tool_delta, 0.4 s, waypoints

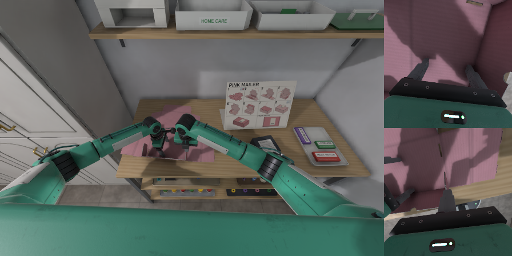R -28 685 392, -1 100 0, 99 1 -10, 0. L -160 764 449, 17 98 -2, -11 0 -99, 90. Base. Head 2 52. Camera 781, 0 79 61, 100 0 0

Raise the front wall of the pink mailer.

R503499478499499500500 L499502513499500501501 B500500500 E500500
